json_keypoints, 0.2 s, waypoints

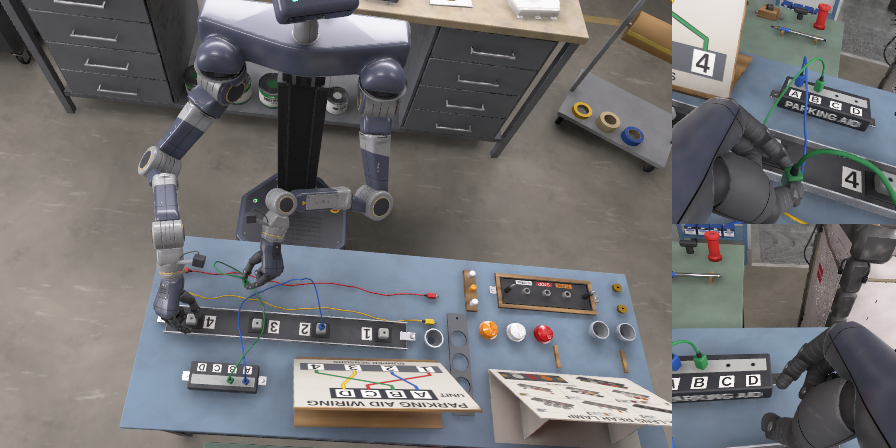R 673 -216 146, 25 45 -86, 92 -40 6, 13, tips 15 27 125, 16 67 126, 6 43 74, -10 40 65, -21 40 58. L 545 -96 118, 38 -59 -71, -84 -54 0, 3, tips 15 -34 124, 16 -59 125, 7 -45 62, -10 -43 56, -22 -42 51. Base. Camera 974 30 1348, -45 8 -89, -5 99 11
{"right": {"points": [643.1, -269.4, 249.2, 658.0, -209.2, 145.1, 688.1, -222.2, 147.1], "thumb": [14.5, 27.3, 124.8], "index": [15.7, 66.8, 125.8], "middle": [6.1, 43.4, 73.5], "ring": [-9.7, 40.0, 64.9], "little": [-21.5, 39.6, 58.2]}, "left": {"points": [499.5, -25.0, 203.2, 535.2, -102.3, 117.8, 554.4, -90.1, 117.9], "thumb": [15.2, -34.1, 124.0], "index": [15.7, -58.8, 125.3], "middle": [6.6, -44.7, 62.4], "ring": [-10.0, -43.1, 55.6], "little": [-21.9, -41.6, 50.7]}, "base": [0.0, 0.0, 0.000]}

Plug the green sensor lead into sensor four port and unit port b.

{"right": {"points": [603.2, -290.5, 253.8, 611.5, -239.6, 144.2, 642.3, -250.8, 146.3], "thumb": [14.5, 27.4, 124.8], "index": [16.2, 66.8, 125.8], "middle": [6.1, 43.4, 74.4], "ring": [-9.7, 40.0, 65.7], "little": [-20.9, 39.6, 58.9]}, "left": {"points": [507.5, -40.8, 209.7, 544.4, -117.3, 124.4, 561.3, -106.6, 124.4], "thumb": [16.7, -47.2, 120.0], "index": [17.7, -45.7, 120.4], "middle": [6.5, -44.7, 62.3], "ring": [-10.1, -43.4, 55.4], "little": [-21.5, -41.6, 50.7]}}
